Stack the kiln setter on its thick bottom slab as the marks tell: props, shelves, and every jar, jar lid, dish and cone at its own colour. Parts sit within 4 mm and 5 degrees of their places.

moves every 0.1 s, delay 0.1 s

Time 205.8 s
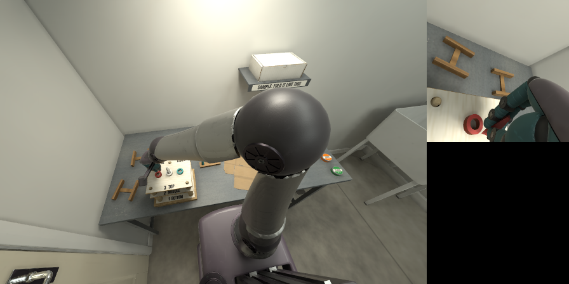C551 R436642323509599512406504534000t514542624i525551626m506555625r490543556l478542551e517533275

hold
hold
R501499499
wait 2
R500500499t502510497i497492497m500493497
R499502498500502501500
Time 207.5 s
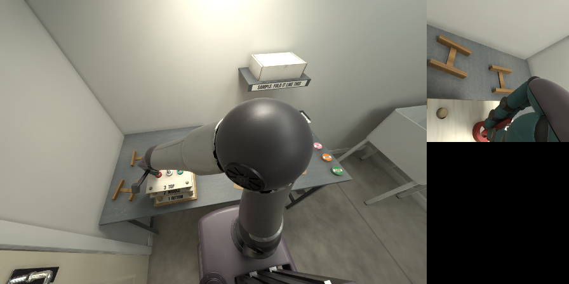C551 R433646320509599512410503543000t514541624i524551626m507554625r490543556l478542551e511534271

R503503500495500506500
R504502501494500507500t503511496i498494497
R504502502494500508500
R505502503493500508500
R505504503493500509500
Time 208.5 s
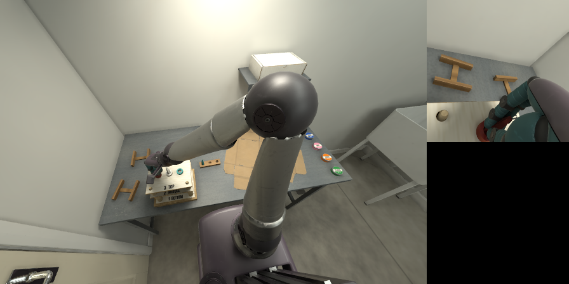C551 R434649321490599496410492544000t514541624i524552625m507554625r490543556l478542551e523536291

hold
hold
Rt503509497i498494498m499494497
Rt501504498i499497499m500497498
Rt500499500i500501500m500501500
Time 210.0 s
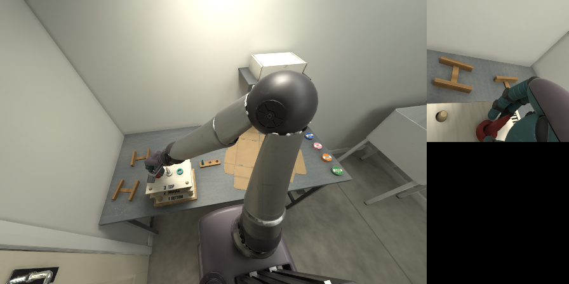C551 R434649321489599495410492544020t515530624i524565625m506565625r490541562l479538557e524536293

R502458500r500500502l500500501e518490469
R505446501500499500500r500500502e521489460
R511439507499499500500l500501501e521490454
R518440513498498499500r500499501e515492452
R529453522498498499500l500501501
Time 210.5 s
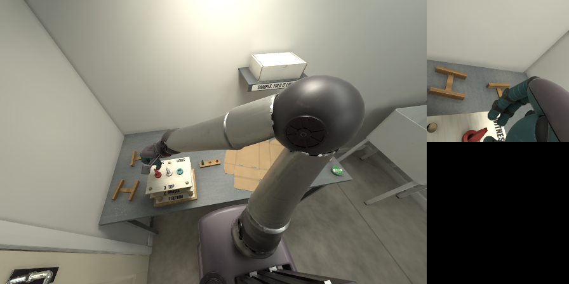C551 R436630323489599495410492543020t515530624i524564625m506564625r490541565l479539559e532532276

R539470530498497499500
R546491536498497500500
R549509538498497500500
R548524537498497499500
R545534535498497499500
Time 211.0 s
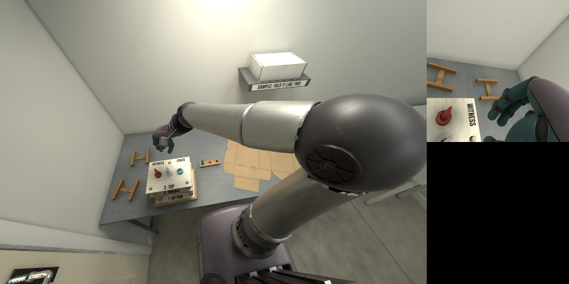C551 R451621335490599493409494540020t515530624i524564625m506564625r490540566l478539560e534531271

R542540533498497499500
R539544531498497499500
R537547528498497499500
R534550526498498498500
R531553523499498498500
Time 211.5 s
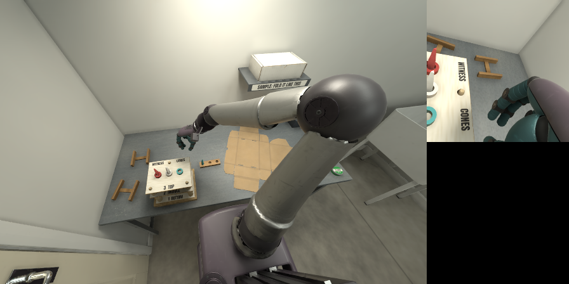C551 R468638348492599489407497536020t515530624i524564625m506564625r490540566l478539560e544537291

R528555521499498498500
R524558518499498499500
R521559515499498499500
R516556511
R510549506500498499500
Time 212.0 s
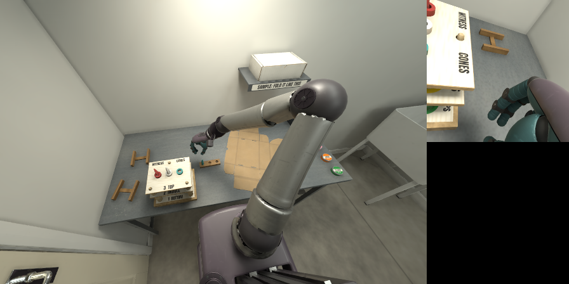C551 R479661357494599486406499534020t515530624i524564625m506564625r490540566l478539560e554550312

R505534502
hold
R501505500500500500500
hold
hold
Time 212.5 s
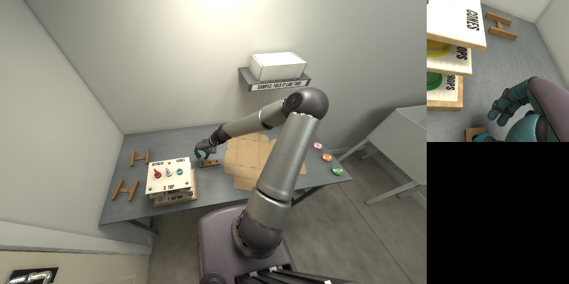C551 R482675359495599485405500532020t515530624i524564625m506564625r490540566l478539560e557559322

R500499499
hold
hold
R499499499
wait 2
R500499499
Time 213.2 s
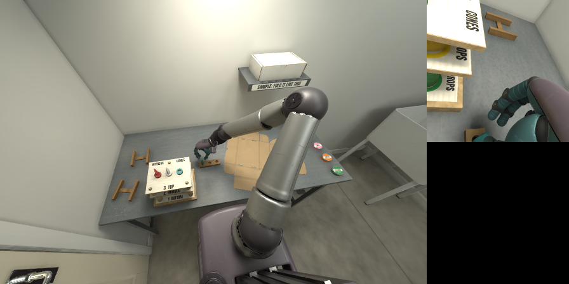C551 R481675359495599485405500532020t515530624i524564625m506564625r490540566l478539560e556559322

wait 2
R501508499
R501518499
R501528499
R501532499
R501531499
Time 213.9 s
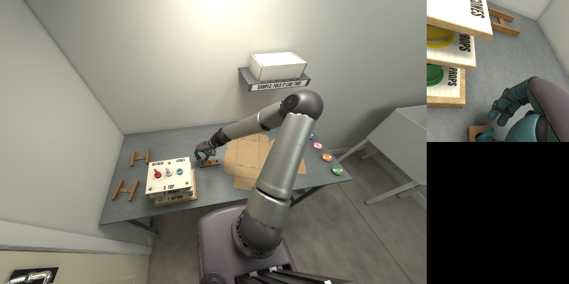C551 R481682359495599485405500532020t515530624i524564625m506564625r490540566l478539560e558565327

R501527499
R501517499
hold
hold
R500500499
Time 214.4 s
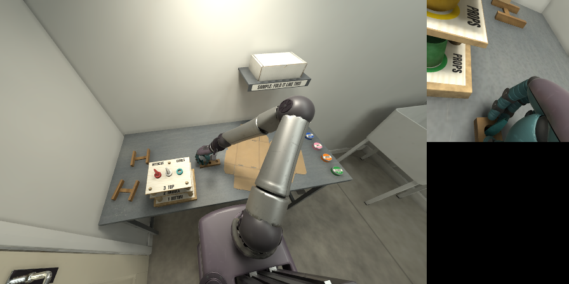C551 R482690359495599485405500532020t515530624i524564625m506564625r490540566l478539560e559571331

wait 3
Rt500504500i500495500m500495500
hold
Rt500504500i500495500m500495500
Rt500504500i500495500m500495500
Ri500495500m500495500
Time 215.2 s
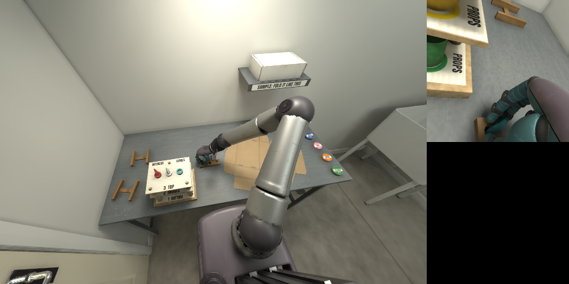C551 R482690359495599485405500532011t515533624i524559625m506560625r490540566l478539560e559571331

Rt500504500i500494500m500495500
Rt500504500i500494500m500495500
Rt500504500m500495500
Rt500502499i499498499m500499499
Rt500506498i499497498m500498498r500500498l500500498
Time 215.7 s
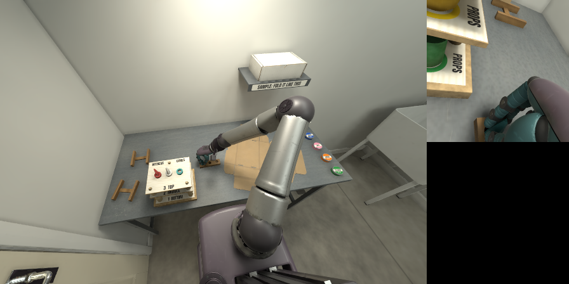C551 R482690359495599485405500532000t515537625i524552626m506553626r490540566l478539560e559571331

Rt501511496i499496498m499496497r500500497l501500497
Rt500507497i499497498m499497498r500500497
R501497499t500507498i499496499m500496498r500500497l501501497
R500485499r500500497
R500470499r500500497l500500498
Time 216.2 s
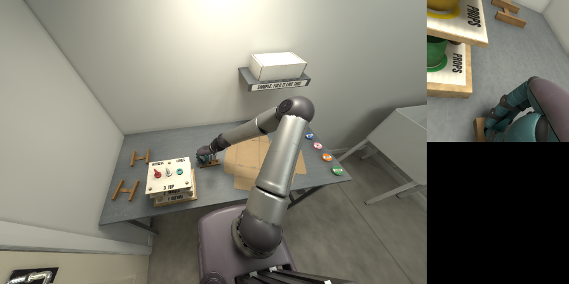C551 R482690359495599485405500532000t515539624i524552625m506553625r490540562l479540556e559570330

R498453497499500500500r500500497l500500498
R497443494498501500500
R494438489496501500500r500501498l500501498
R491437484496501500500
R486439477495500500500t501508497i498495498m499495498l500501498e479458455
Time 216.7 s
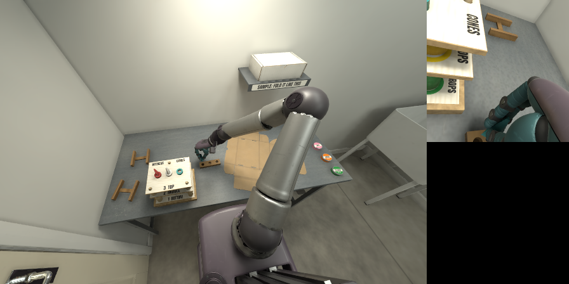C551 R481672358495599484406501533000t515539624i524551626m507553625r491540558l479540553e556557320

R483442472495501500500t501509497r499501499
R480446467495501500500t501510497l500501499
R477450463495501500500r500501499
R475457458495501500500r500501499
R472463455495501500500r500501499
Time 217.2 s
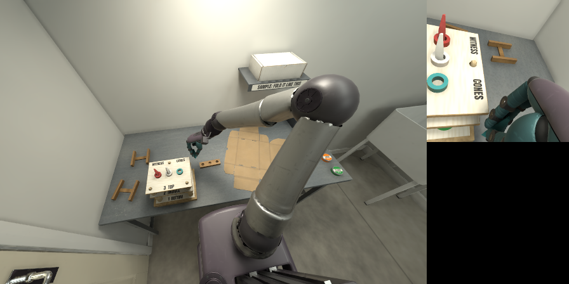C551 R473648346495597477406503534000t515539624i523552626m506553625r490542557l478542551e547541300

R470474450495501500500
R469485450496500500500t501508497r500501499
R476504458496500500500t501506498i499496498m500497498
R484517472r500501500
R493518487
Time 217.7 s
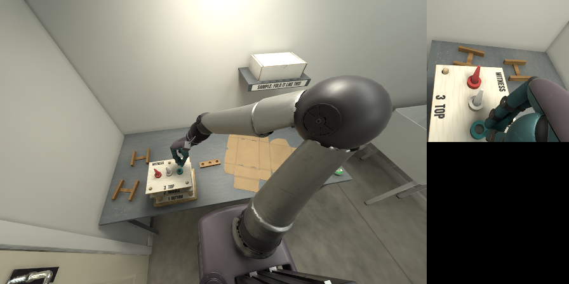C551 R461638327495596471406506535000t515539624i523552626m506553625r490543556l478542551e539534285

Rm500497499
hold
hold
hold
hold
